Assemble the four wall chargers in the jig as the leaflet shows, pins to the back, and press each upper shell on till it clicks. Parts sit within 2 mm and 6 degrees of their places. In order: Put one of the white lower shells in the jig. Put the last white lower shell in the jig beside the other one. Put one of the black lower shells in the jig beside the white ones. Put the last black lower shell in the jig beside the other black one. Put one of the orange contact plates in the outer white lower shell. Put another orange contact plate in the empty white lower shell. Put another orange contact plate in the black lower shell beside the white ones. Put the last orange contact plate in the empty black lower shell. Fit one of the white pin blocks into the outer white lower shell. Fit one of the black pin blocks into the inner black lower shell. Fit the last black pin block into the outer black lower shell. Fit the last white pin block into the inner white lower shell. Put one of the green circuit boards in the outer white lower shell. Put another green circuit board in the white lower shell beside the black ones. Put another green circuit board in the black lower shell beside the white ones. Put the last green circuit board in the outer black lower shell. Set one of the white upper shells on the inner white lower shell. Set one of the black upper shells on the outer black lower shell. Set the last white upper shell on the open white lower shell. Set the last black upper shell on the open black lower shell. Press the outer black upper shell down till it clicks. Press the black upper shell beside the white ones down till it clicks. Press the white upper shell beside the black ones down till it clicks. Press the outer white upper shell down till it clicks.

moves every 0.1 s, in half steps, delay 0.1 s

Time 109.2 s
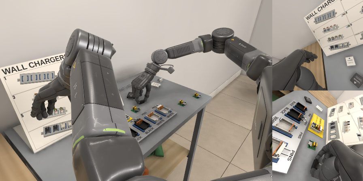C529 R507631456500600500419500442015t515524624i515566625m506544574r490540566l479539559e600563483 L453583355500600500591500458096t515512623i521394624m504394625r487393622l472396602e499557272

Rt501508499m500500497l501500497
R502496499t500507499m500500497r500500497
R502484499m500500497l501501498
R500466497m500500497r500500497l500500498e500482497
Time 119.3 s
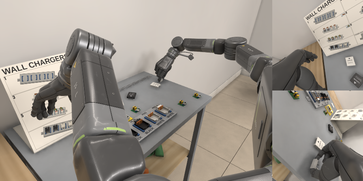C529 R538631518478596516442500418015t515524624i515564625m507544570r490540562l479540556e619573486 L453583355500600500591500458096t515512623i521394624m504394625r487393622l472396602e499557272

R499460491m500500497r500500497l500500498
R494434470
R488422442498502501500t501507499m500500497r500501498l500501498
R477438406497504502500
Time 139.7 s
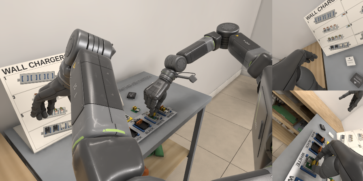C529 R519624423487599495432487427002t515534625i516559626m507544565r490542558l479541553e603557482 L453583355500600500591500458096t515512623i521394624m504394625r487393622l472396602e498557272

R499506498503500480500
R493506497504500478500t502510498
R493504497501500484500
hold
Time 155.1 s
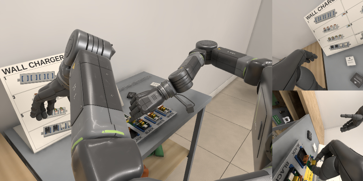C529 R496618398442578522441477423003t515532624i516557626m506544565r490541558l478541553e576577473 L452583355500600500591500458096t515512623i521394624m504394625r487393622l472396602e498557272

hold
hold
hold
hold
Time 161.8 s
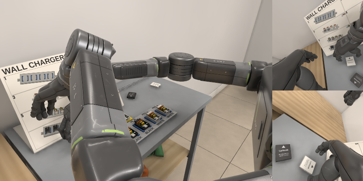C529 R451622385500600500424500436067t515506624i524588625m506588625r490540567l478539560e542575429 L453583355500600500591500458096t515512623i521394624m504394625r487393622l472396602e499557272

R503520500t500505500i500495500m500495500
R504542502500502500500m500495500
R504548502t500505500i500495500m500495500
R504536502t500504500i500495500m500495500
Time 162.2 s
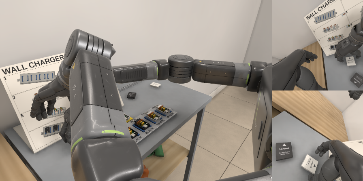C529 R451627385500600500423500436058t515510624i524583625m506583625r490540567l478539560e542577429 L453583355500600501591500458096t515512623i521394624m504394625r487393622l472396602e499557272

R504516499t500504500i500495500m500495500
R504506499t500504500i500495500m500495500
Rt500504500i500495500m500495500
Rt500504500i500495500m500495500
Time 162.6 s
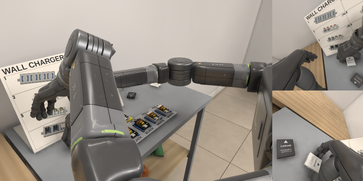C529 R451631385500600500423500436045t515516624i524576625m506576625r490540567l478539560e542580429 L453583355500600501591500458096t515512623i521394624m504394625r487393622l472396602e499557272

Rt500504500i500495500m500495500
Rt500504500i500495500m500495500
Rt499504500i500495500m500495500
Rt499500500i500499500m500498500
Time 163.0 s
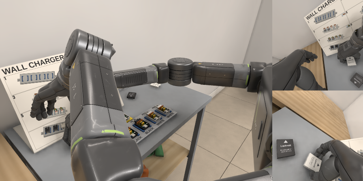C529 R451631385500600500423500436037t515518625i524571626m506571626r490540567l478539560e542580429 L453583355500600501591500458096t515512623i521394624m504394625r487393622l472396602e499557272

R504496502t500506499i499497499m500498499r500500499e497492500
Rt501514498i499495499m500495498r500500497l501500497
R504496502t502519496i499492498m500493497
Rr500500497
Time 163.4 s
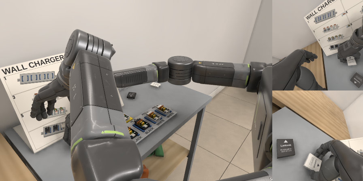C529 R451631385500600500423500436035t515520624i524570625m506571625r490540564l479539557e542579429 L453583355500600500591500458096t515512623i521394624m504394625r487393622l472396602e498557272

Rt502518496i499490498m500491497r500500497l501501497
R503490500r500500497
R503476500r500500497
R515452507r500500497l500500498
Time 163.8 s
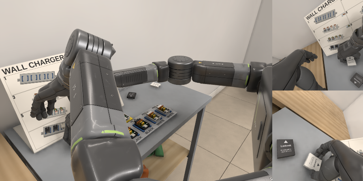C529 R451630385500600500423500436035t516520624i524570625m506570625r490540561l479540555e542579429 L453583355500600501591500458096t515512623i521394624m504394625r487393622l472396602e498557272

R539426521500498497500
R569422542501494494500r500501497l500500498
R603444562500492490500e554462607
R625476573501490487500
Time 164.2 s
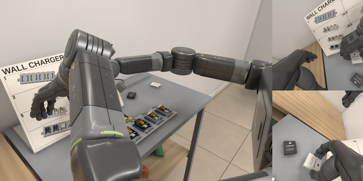C529 R460618390502600501424502434035t516520624i524570625m506570625r490541558l479540552e545572438 L453583355500600501591500458096t515512623i521394624m504394625r487393622l472396602e498557272

R636494580502490486500t501518496r500501499l500501499
R637498579502488486500
R634498579504488485500e591496590
R636500578503488483500r499501499l500501499e594496581
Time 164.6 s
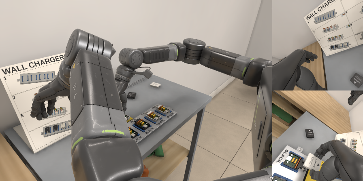C529 R488616407510599503430510429035t516520624i524570625m506570625r490542557l478541551e565569465 L453583355500600501591500458096t515512623i521394624m504394625r487393622l472396602e498557272

R636500578502490486500e598498573
R624506571502492489500e596504562
R598512558501494492500
R567516539
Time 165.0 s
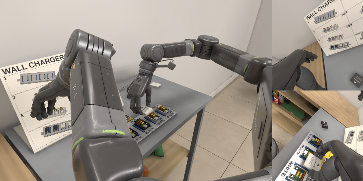C529 R512617421517598506435515426035t516520624i524570625m506570625r490542556l478542551e584569478 L453583355500600500591500458096t515512623i521394624m504394625r487393622l472396602e498557272

R534512517
hold
hold
hold
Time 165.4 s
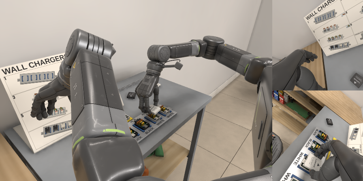C529 R516619423518598506436516425035t516520624i524570625m506570625r490542556l478542551e587570479 L453583355500600500591500458096t515512623i521394624m504394625r487393622l472396602e498557272

hold
hold
R502512499
R500524500499502498500
R502526499
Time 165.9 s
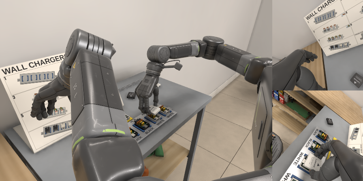C529 R516620423519598506436516425035t516520624i524570625m506570625r490542556l478542551e587571479 L453583355500600500591500458096t515512623i521394624m504394625r487393622l472396602e498557272

R501516502
R506506501
R508502504
R510500503
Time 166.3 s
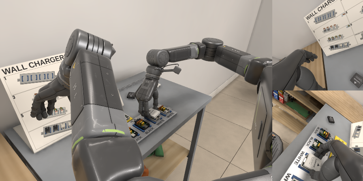C529 R516624423519598505435516426035t515521624i524570626m506570625r490542556l478542551e588573479 L453583355500600500591500458096t515512623i521394624m504394625r487393622l472396602e498557272

R508500501
R507498500496500501500
R507498503490500500500
R506498508478498503500
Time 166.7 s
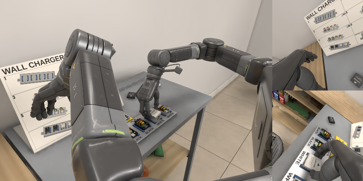C529 R517624423519598503435515425035t515521624i524570626m506571625r490542556l478542551e588573480 L453583355500600500591500458096t515512623i521394624m504394625r487393622l472396602e498557272

R504496509469500508500
R505498507474506509500
R504498502487512506500
R503500498498516504500
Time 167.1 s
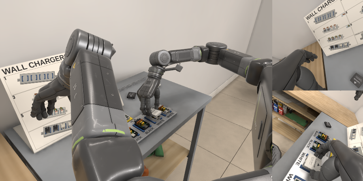C529 R517624424514598487433500426035t515521624i524570626m506571625r490542556l478542551e595578482 L453583355500600500591500458096t515512623i521394624m504394625r487393622l472396602e498557272

R504500495503516505500
R502502496510506510500e510488503
R502504496517492517500
R505504497518490519500
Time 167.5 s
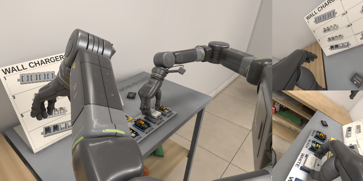C529 R517624423509599490429499430035t515521624i524570626m506571625r490542556l478542551e597577483 L453583355500600500591500458096t515512623i521394624m504394625r487393622l472396602e498557272

R505504497514494517500
hold
R502500499503500505500
hold
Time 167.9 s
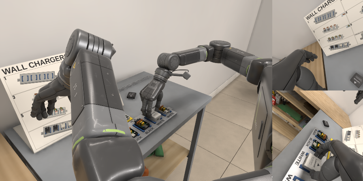C529 R517625423500600498432499427035t515521624i524570626m506571625r490542556l478542551e598576483 L453583355500600500591500458096t515512623i521394624m504394625r487393622l472396602e498557272

hold
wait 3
R502498499
Rt503518496m499491498r500501500
hold
